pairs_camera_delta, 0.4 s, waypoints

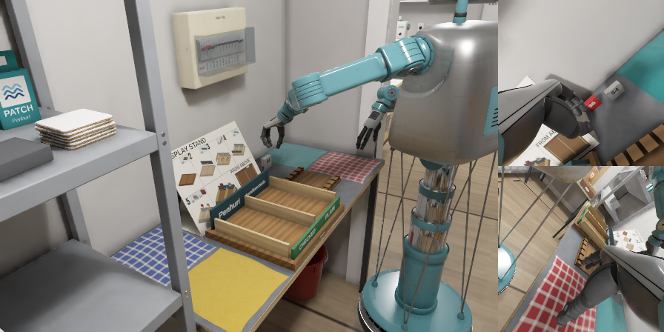R 511 -99 1609, -6 86 51, -71 32 -62, 96, tips 15 -12 123, 21 106 124, 4 106 125. L 103 -88 1552, 4 91 42, 83 20 -52, 23, tips 15 -28 124, 21 -66 126, 4 -66 125. Base. Camera 742, -4 -91 -42

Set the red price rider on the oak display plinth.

R: position x=+0 y=+0 z=+0 | L: position x=-90 y=+56 z=+92 grip=+11 thumb thumb_x=+0 thumb_y=+6 thumb_z=+0 index index_x=+0 index_y=-5 index_z=+0 middle middle_x=+0 middle_y=-5 middle_z=+0 | base forward=+0 left=+0 turn_left=+0.0
